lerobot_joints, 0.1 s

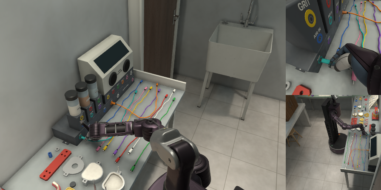R joints 73 27 -84 67 42 -67 143, 685 -149 38, 51 42 -75, 24 -91 -34, 0, tips 12 31 104, 13 49 106, 5 36 62, -8 33 55, -18 33 49. Torso joints 664. Base. Camera -97 304 1012, 51 -60 -62, -76 -65 0
{"j1.pos": 72.6, "j2.pos": 27.0, "j3.pos": -84.0, "j4.pos": 66.7, "j5.pos": 42.4, "j6.pos": -66.8, "j7.pos": 142.7, "grip.pos": 0, "thumb_x.pos": 12.0, "thumb_y.pos": 31.5, "thumb_z.pos": 104.3, "index_x.pos": 13.2, "index_y.pos": 48.8, "index_z.pos": 105.5, "middle_x.pos": 4.8, "middle_y.pos": 36.4, "middle_z.pos": 62.3, "ring_x.pos": -8.3, "ring_y.pos": 33.4, "ring_z.pos": 55.2, "little_x.pos": -18.1, "little_y.pos": 32.7, "little_z.pos": 49.5, "t1.pos": 664.4, "forward.pos": 0.0, "left.pos": 0.0, "turn_left.pos": 0.0}

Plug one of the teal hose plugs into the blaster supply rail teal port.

{"j1.pos": 72.8, "j2.pos": 26.1, "j3.pos": -83.8, "j4.pos": 65.2, "j5.pos": 42.6, "j6.pos": -66.4, "j7.pos": 142.1, "grip.pos": 0, "thumb_x.pos": 13.0, "thumb_y.pos": 39.5, "thumb_z.pos": 102.3, "index_x.pos": 14.2, "index_y.pos": 40.8, "index_z.pos": 102.5, "middle_x.pos": 5.8, "middle_y.pos": 36.4, "middle_z.pos": 59.5, "ring_x.pos": -8.3, "ring_y.pos": 33.4, "ring_z.pos": 52.2, "little_x.pos": -17.1, "little_y.pos": 32.5, "little_z.pos": 47.8, "t1.pos": 664.4, "forward.pos": 0.1, "left.pos": 0.1, "turn_left.pos": 0.0}
